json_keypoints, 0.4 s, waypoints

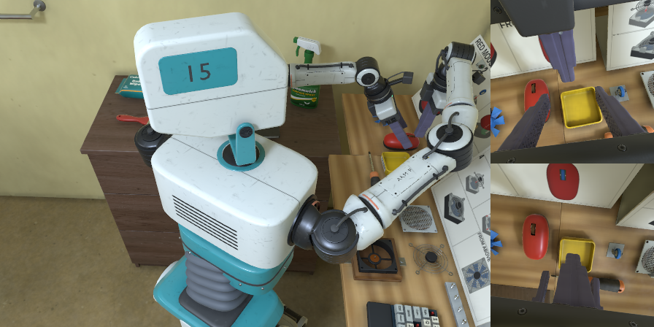R 601 -265 138, -4 8 -100, -87 -49 0, 0. L 578 -229 129, 28 -50 -82, -87 -49 0, 74. Base. Camera -432 -368 969, 56 40 -72, 56 -83 -2
{"right": {"points": [605.4, -274.2, 257.1, 609.3, -260.2, 137.6, 591.9, -270.0, 137.6]}, "left": {"points": [544.4, -168.1, 226.7, 536.3, -251.6, 128.8, 618.8, -205.7, 128.4]}, "base": [0.0, 0.0, 0.000]}

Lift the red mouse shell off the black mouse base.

{"right": {"points": [606.1, -273.9, 257.2, 610.0, -260.2, 137.7, 592.5, -270.1, 137.6]}, "left": {"points": [545.3, -167.6, 226.5, 537.2, -251.1, 128.6, 619.7, -205.2, 128.2]}, "base": [28.1, 0.0, 0.000]}
